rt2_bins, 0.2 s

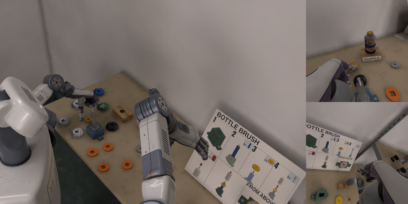R 518 59 1214, 0 0 -100, 100 0 0, 96, tips 15 -12 123, 21 106 124, 4 106 125, -13 107 122, -28 104 102. L 230 582 925, 30 -38 -88, -84 -54 -5, 71, tips 15 12 123, 15 -105 124, 6 -43 74, -10 -40 66, -21 -39 60. Base. Camera 299 -742 2116, 11 75 -65, 99 -12 3

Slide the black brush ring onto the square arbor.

0 128 128 128 128 128 128 0 128 128 128 128 128 128 128 128 128 128 128 128 128 128 128 127 131 142 128 128 128 107 128 116 129 128 137 130 128 128 128 128 128 128 128 128 128 128 128 128
